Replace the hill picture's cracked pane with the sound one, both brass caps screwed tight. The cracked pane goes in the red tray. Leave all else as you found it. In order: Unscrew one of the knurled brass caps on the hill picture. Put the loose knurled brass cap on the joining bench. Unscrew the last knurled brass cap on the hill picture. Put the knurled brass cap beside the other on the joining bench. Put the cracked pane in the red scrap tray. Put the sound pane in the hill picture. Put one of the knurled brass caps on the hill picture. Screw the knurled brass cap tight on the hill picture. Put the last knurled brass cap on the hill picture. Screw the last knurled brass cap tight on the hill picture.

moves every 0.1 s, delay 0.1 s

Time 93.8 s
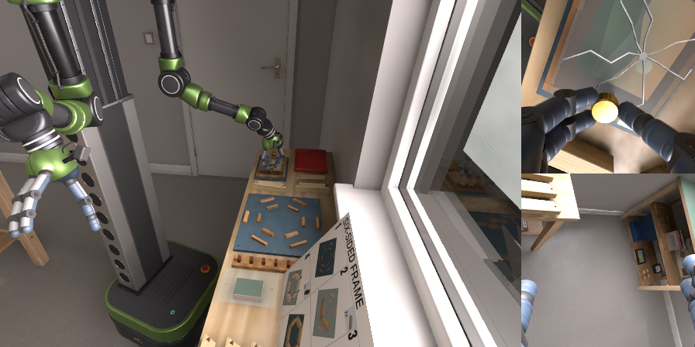C533 R411592348527568432475437427126t500425646i512574647m488574647e373576450 L515668529500600499596501527017t500517645i512483647m488483647e420577534

L500500501501437500500t500486494i500509496m500510496
L500499501501430499500t500487495i500508497m500509497
L500498501502426499500t500489496i500508498
L500498501501425500500t500489496
L500498501501425500500
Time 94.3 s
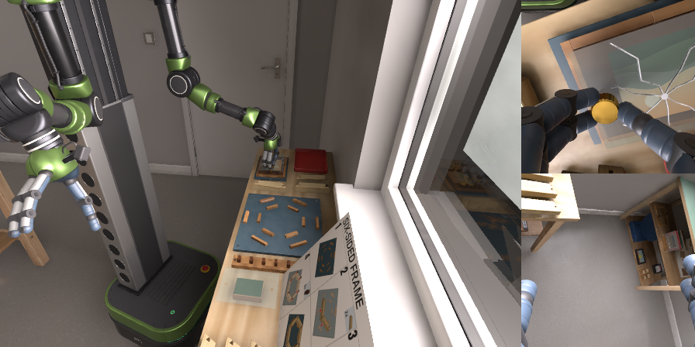C533 R411592348527568432475437427126t500425646i512574647m488574647e373576450 L515669529501600499533501594015t500516644i512484646m488484646e434577531

L499498500501425501500i500509497
L499498500501426501500
L500498500500426501500
L500499500500425501500t500490496i500508497m500508497
L500498500500425501500i500507498
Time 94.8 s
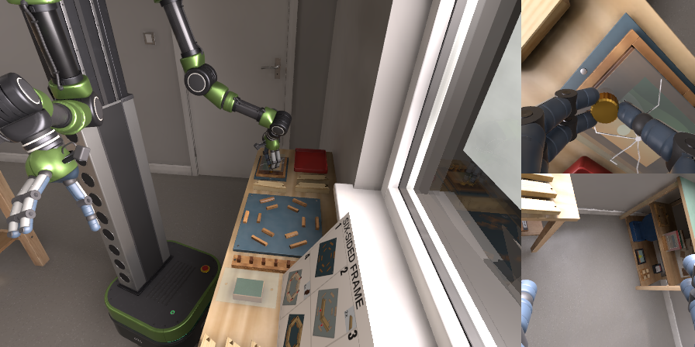C533 R411592348527568432475437427126t500425646i512574647m488574647e373576450 L515669529502600500435501576015t500516645i512484646m488484646e451573529

L500498500499425501500t500491497m500507498
L500498500499425501500t500490497
L501498499499425501500t500489496
L501499499499425501500
L501499499499425500500t500490496i500506498
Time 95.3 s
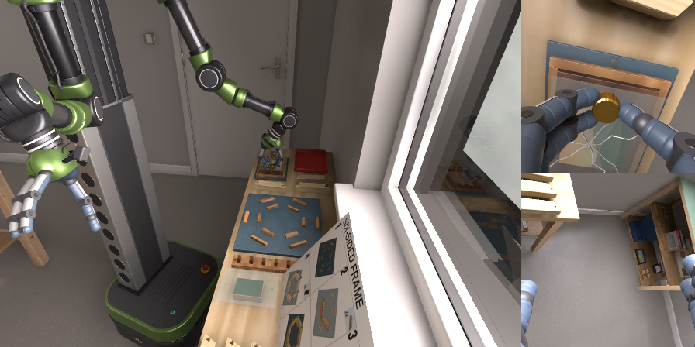C533 R411592348527568432475437427126t500425646i512574647m488574647e373576450 L515668528500600502402501483015t500517645i512484646m488485646e455571533

L501499500499425499500t500491497i500505499m500505498
L501498500499424499500i500504499
L501499500498424499500
L501499500498424499500t500492497m500504498
L501499500498424499500
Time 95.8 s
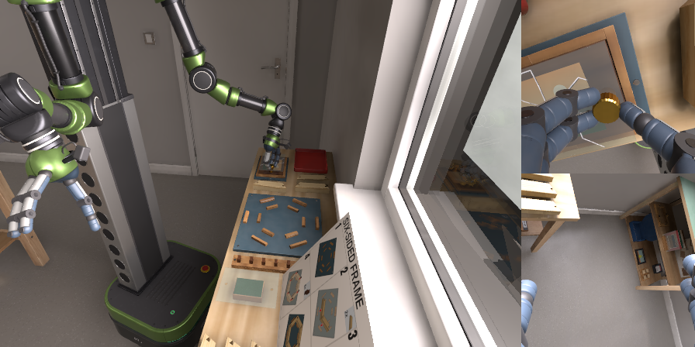C533 R411592348527568432475437427126t500425646i512574647m488574647e373576450 L515668528499600502466501406015t500517645i512484646m488485646e443575536

L501499500499424498500i500503499
L501499501499424498500t500491497i500504499
L501499501500425498500t500490496i500505498m500506498
L501499501500431498500t500489496i500506498m500507498
L500499501500439498500
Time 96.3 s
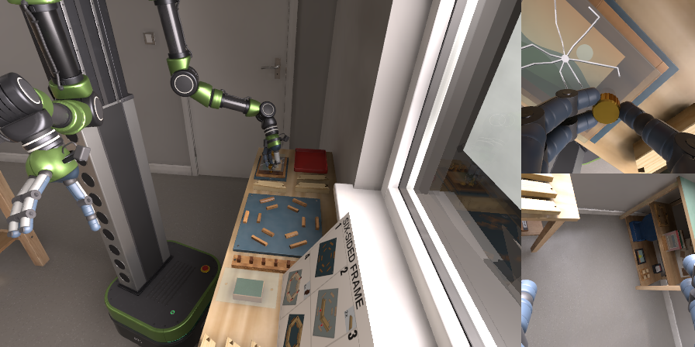C533 R411592348527568432475437427126t500425646i512574647m488574647e373576450 L515668528498600501556502417015t500517645i512484646m488484646e428577534

L500498501500446497500t500488496i500506498
L501498501500461497500
L501498501500477497500t500489496
Lt500490496
Lt500491497i500506498
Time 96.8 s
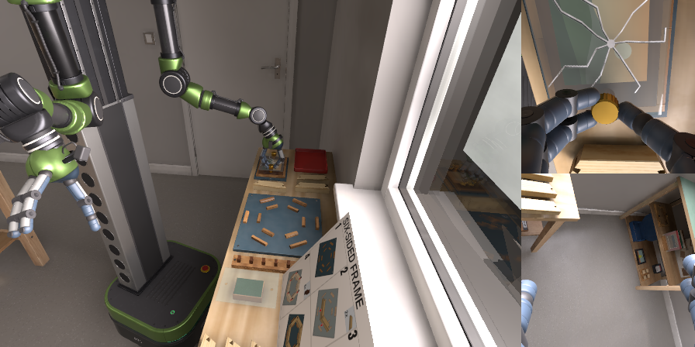C533 R411592348527568432475437427126t500425646i512574647m488574647e373576450 L515668528499600500596501472015t500516645i512484646m488484646e420577533

Lt500492497
L500499500i500505498m500506497
Li500505499m500506498
hold
Lt500495498i500503499m500504499
L499499501499501500500t500499500i500501500m500501500
Lt500501500i500499500m500499500
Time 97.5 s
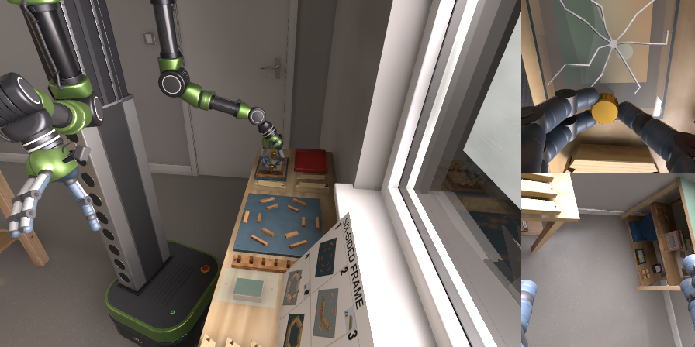C533 R411592348527568432475437427126t500425646i512574647m488574647e373576450 L516668528500600500597500474016t500516645i512483646m488483647e420577533

L499499500500502500500t500503500i500498500m500498500
L499499500500509500500t500504500i500496500m500497500
L499498500500523500500t500507500i500493500m500494500
L499498500500537500500i500493500m500493500
L499498500500550500500t500505500i500495500m500495500
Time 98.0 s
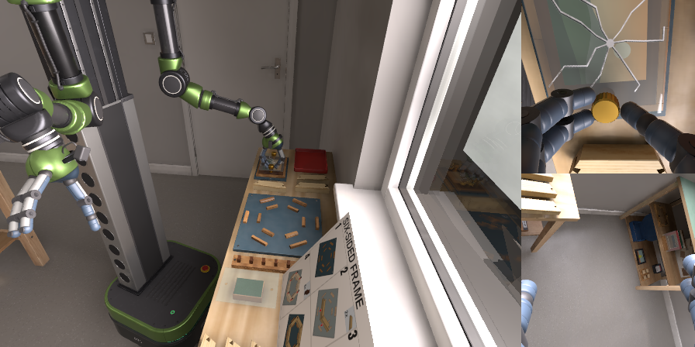C533 R411592348527568432475437427126t500425646i512574647m488574647e373576450 L515668528499600500594501465024t500521645i512479647m488480647e421577533

L500498499499561499500i500498500
L500497499499569499500
L500497499498573499500
L500498499498574500500
L499499500499575501500
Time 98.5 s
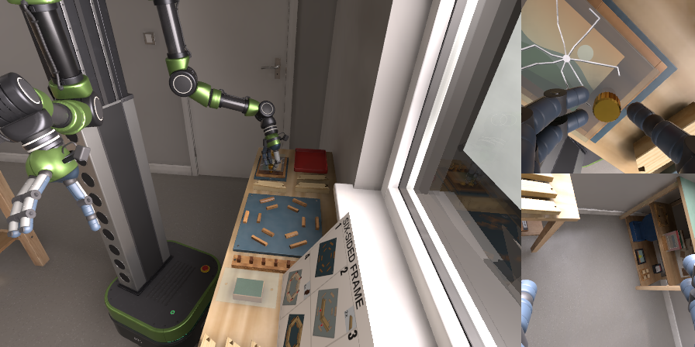C533 R411592348527568432475437427126t500425646i512574647m488574647e373576450 L515668528500600501527501404034t500526645i512475647m488475647e434577535

L498499500499575501500
L498498501499575501500
L498498501500574501500
L498498501500574502500
L497499501501574502500
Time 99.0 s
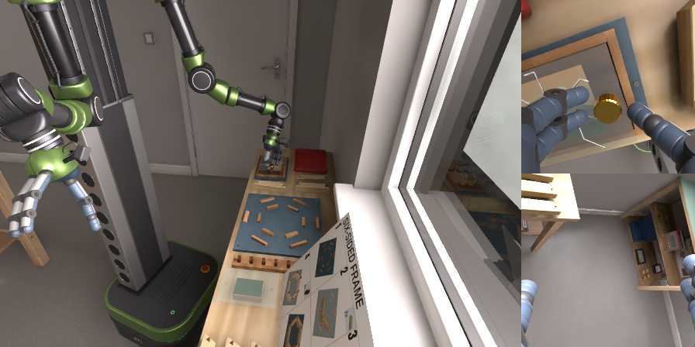C533 R411592348527568432475437427126t500425646i512574647m488574647e373576450 L515668528502600500431501428034t500526645i512475647m488475647e451573535

L498499501501575502500
L498499501501575501500
L499499501501575501500
L499499501501575501500
L499499501501574500500
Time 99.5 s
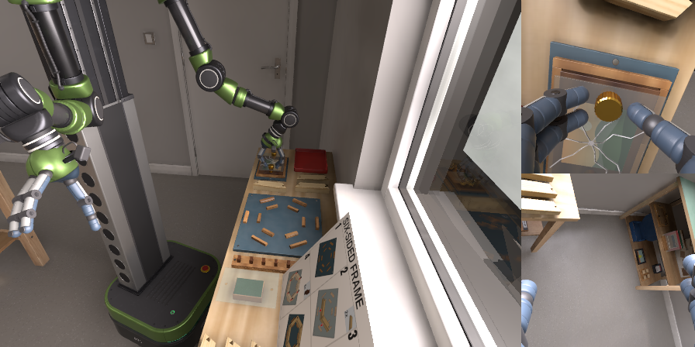C533 R411592348527568432475437427126t500425646i512574647m488574647e373576450 L515668528501600500401501514034t500526645i512475647m488475647e456571531

L499498501501574500500
L499499501501574500500
L499499501501575500500
L499499501501575500500
L500499501501575500500
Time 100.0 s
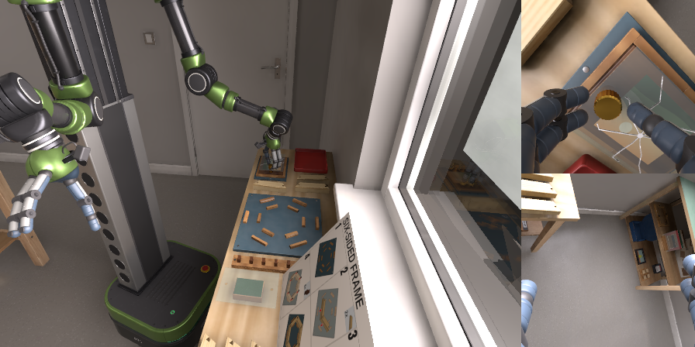C533 R411592348527568432475437427126t500425646i512574647m488574647e373576450 L515668529500600499472501596034t500526645i512475647m488475647e442575529

L500499501501575499500
L500500500500575499500
L499500500500574499500
L500500500500569498500
L500501500499562498500
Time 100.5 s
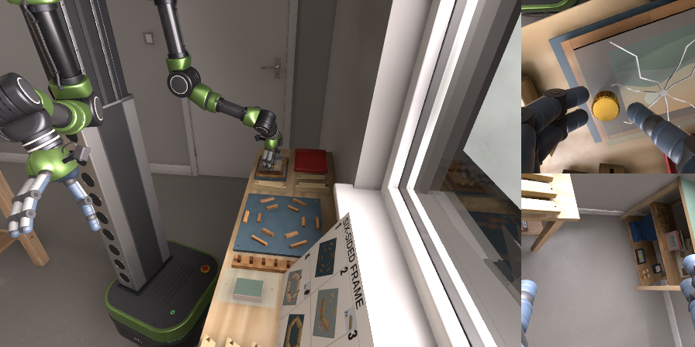C533 R411592348527568432475437427126t500425646i512574647m488574647e373576450 L515668529498600499562502579034t500526645i512475647m488475647e428577532

L500501499499555498500
L501500500499542498500
hold
L501499501500511498500
hold
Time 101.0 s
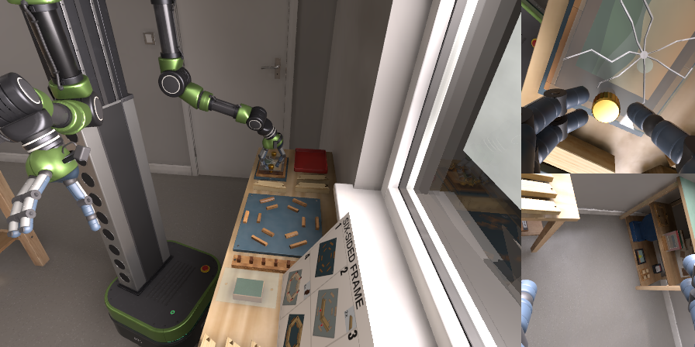C533 R411592348527568432475437427126t500425646i512574647m488574647e373576450 L516668528499600500598501518034t500526645i512475647m488475647e420577534

hold
hold
L499499501t500496501i500505500m500506500
hold
Lt500496500i500505500
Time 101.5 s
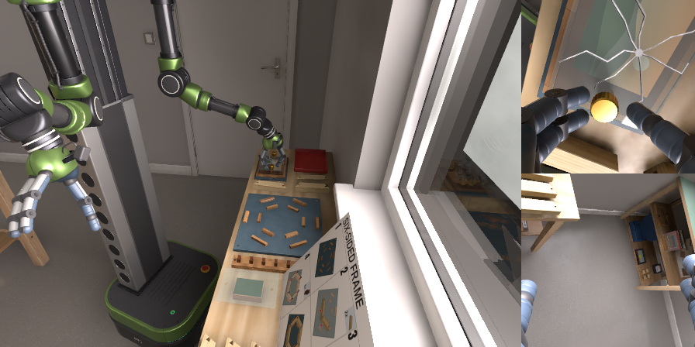C533 R411592348527568432475437427126t500425646i512574647m488574647e373576450 L516668528500600500599500516028t500523646i512478647m488478647e420577534

Lt500494500i500505500m500506500
Lt500498500i500501500m500501500
Lt500489496i500507497m500508497
Lt500481491i500515494m500516493
Lt500477488i500518492m500520491
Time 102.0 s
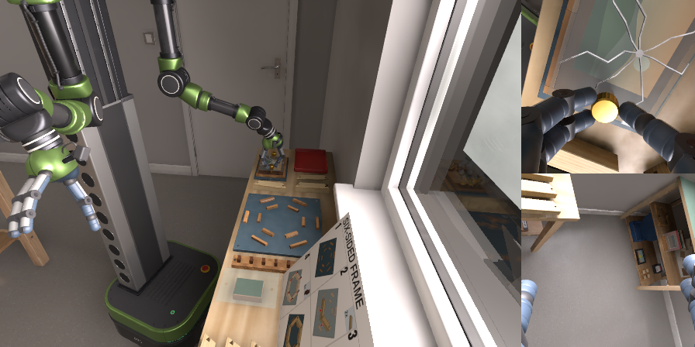C533 R411592348527568432475437427126t500425646i512574647m488574647e373576450 L516668528500600500599500516016t500516644i512483645m488483646e420577534

L500499500500497500500t500486494i500512496m500513495
L499499500500484500500m500512496
L498499500500469500500t500486495i500512496m500514496
L499499501500457500500t500486494m500514495
L499499501500445499500t500484493i500514495m500515494
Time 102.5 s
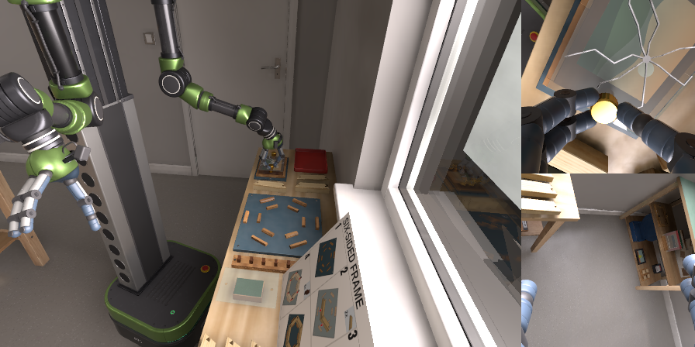C533 R411592348527568432475437427126t500425646i512574647m488574647e373576450 L515668528499600500593501536014t500515644i512484645m488484646e421577534

L500499501501436499500t500482492i500514495m500516494
L500498501501430499500t500481491i500515494m500517493
L500498501501428500500
L499498501501427500500t500482492m500516494
L499498501501427501500
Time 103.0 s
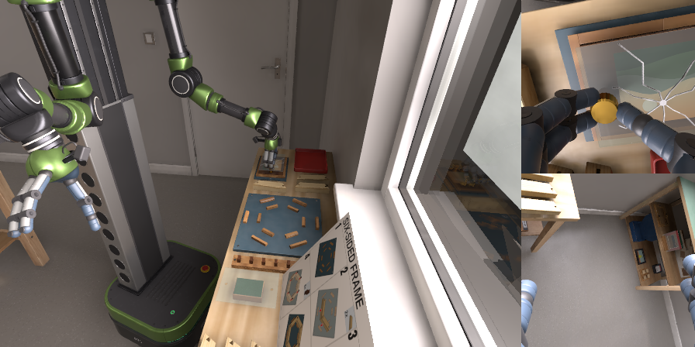C533 R411592348527568432475437427126t500425646i512574647m488574647e373576450 L515668529501600499520501598014t500515643i512484645m488484646e435576530

L499498500501427501500
L499498500500427501500
L500498500500426501500
L500498500500426501500
L500498500500427501500t500483493m500515494
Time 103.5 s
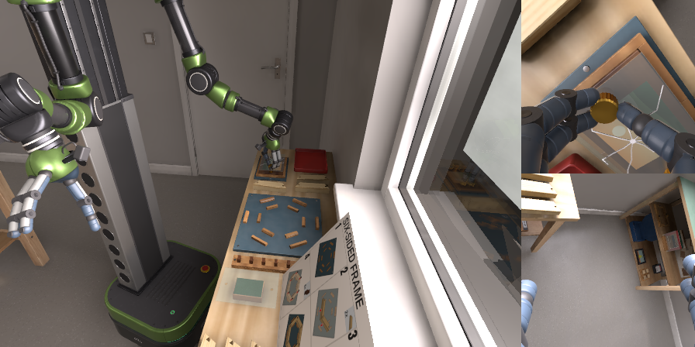C533 R411592348527568432475437427126t500425646i512574647m488574647e373576450 L515668529501600500427501568014t500515643i512484645m488485646e451573529

L500498499499427501500
L501498499499427501500
L501498499499427500500t500483493i500513495m500514495
L501498499499426500500t500484493m500513495
L501498499498426500500i500512495m500512495
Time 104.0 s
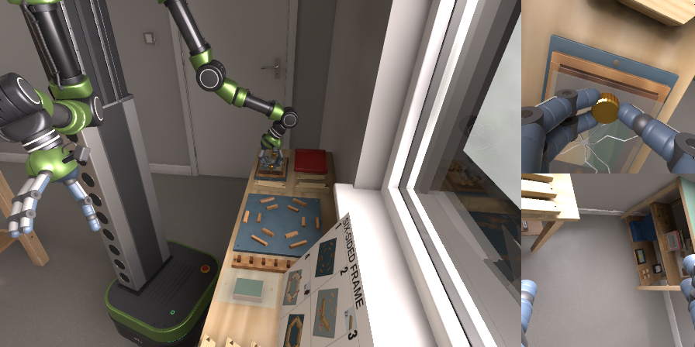C533 R411592348527568432475437427126t500425646i512574647m488574647e373576450 L514668528500600502404501474014t500516644i512485645m488485646e455572533

L501498500498426500500t500485494i500511496
L502498500498426499500
L502498500499426499500m500511496
L502498500499426499500
L502498500499426499500t500485494i500510496
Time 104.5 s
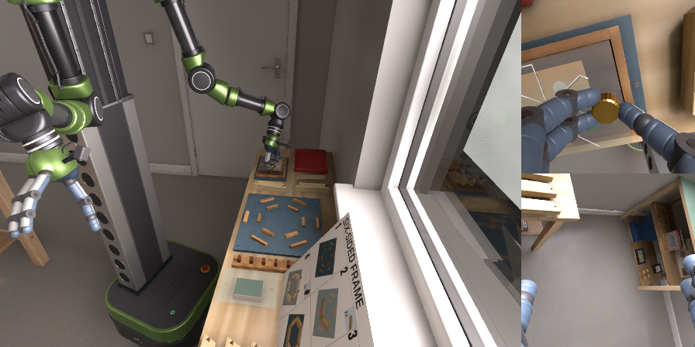C533 R411592348527568432475437427126t500425646i512574647m488574647e373576450 L515668528499600502472501404014t500516644i512485645m488485646e443575535

L502498501499426498500
L501498501499426498500
L501498501499427498500
L501499501500431498500
L500499501500436498500
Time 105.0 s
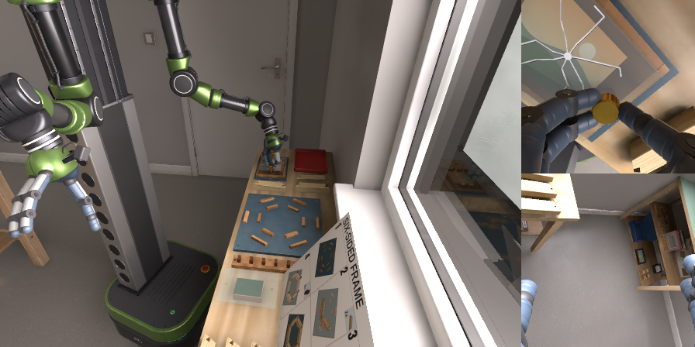C533 R411592348527568432475437427126t500425646i512574647m488574647e373576450 L515668528497600501560502420014t500516644i512485645m488485646e429577534

L501498501500451497500
L501497501500470497500
L501495501t500486495i500509497m500510496
L501494501t500489496i500507498m500508497
L500494500t500492497i500505498m500506497
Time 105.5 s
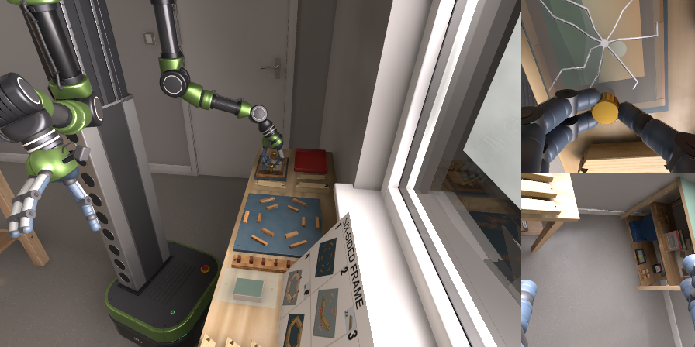C533 R411592348527568432475437427126t500425646i512574647m488574647e373576450 L516667528499600500592501461014t500516644i512484646m488485646e421577533

Li500506498
L499498500
Li500507497m500508497
Lt500491496i500508497m500509497
Lt500490496i500509497
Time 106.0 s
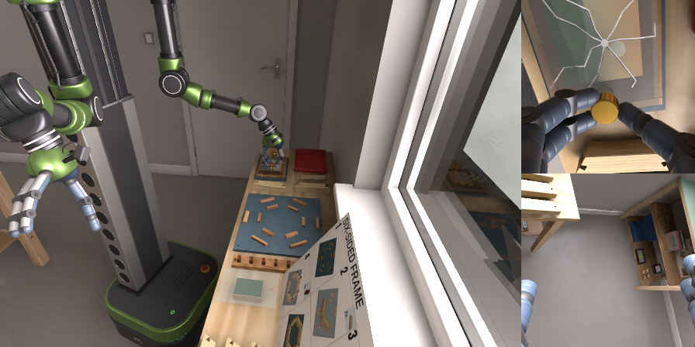C533 R411592348527568432475437427126t500425646i512574647m488574647e373576450 L516666528499600500592501461015t500516644i512484645m488484646e420577533

L499497501
L499491505500501500500t500489496m500510497
L499485512500503500500i500510497
L499483527500508499500
L499485541500513500500
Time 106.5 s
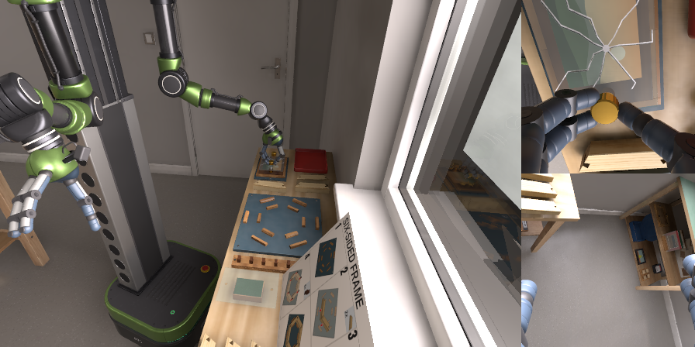C533 R411592348527568432475437427126t500425646i512574647m488574647e373576450 L516664530499600500591501460014t500516644i512484646m488484646e419577533

L499490554500518500500
L500493561500522500500
L499496564499526500500t500490497i500508497m500509497
L499498564500528500500t500489496i500509496m500510496
L499500564500528500500t500487495i500511496m500511496
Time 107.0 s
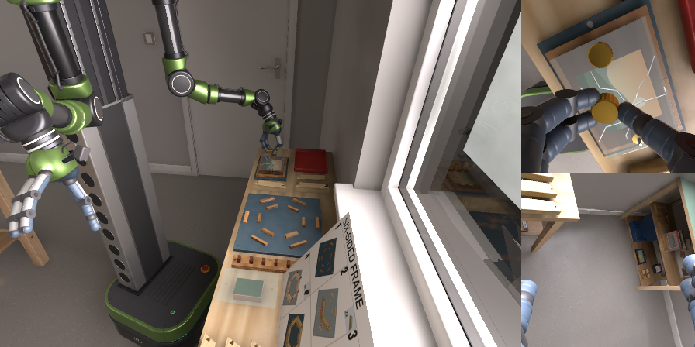C533 R411592348527568432475437427126t500425646i512574647m488574647e373576450 L516660553499600500577500436014t500516644i512484646m488485646e425577534

L499504564500528500500t500486494m500512496
L498511563500527500500i500511496
L498519558500525500500
L498529546500521500500t500487495
L499534533500517500500
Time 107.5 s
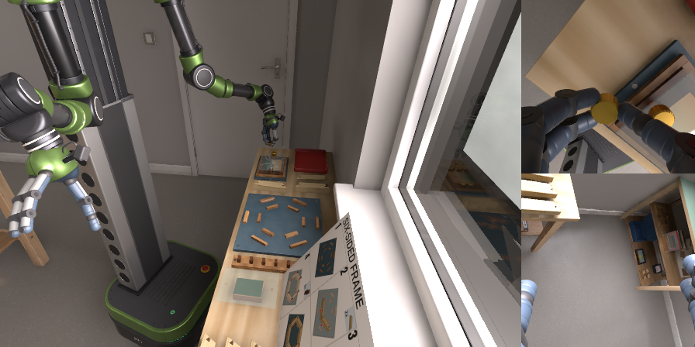C533 R411592348527568432475437427126t500425646i512574647m488574647e373576450 L516666579500600500545500411014t500515644i512484645m488485646e445573550

L499532519500512500500
L499525509
L498520502
L498515500501501500500t500488495i500510496m500511496
L498509499
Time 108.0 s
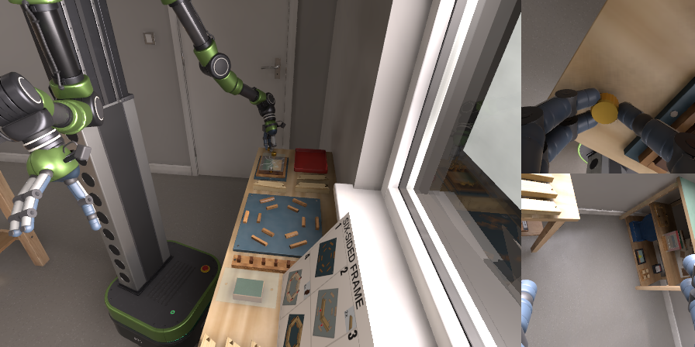C533 R411592348527568432475437427126t500425646i512574647m488574647e373576450 L516678584499600499536500407014t500515644i512484645m488485646e457566560

hold
Lt500491497i500508497m500509497
Lt500493498i500506498m500507498
hold
hold
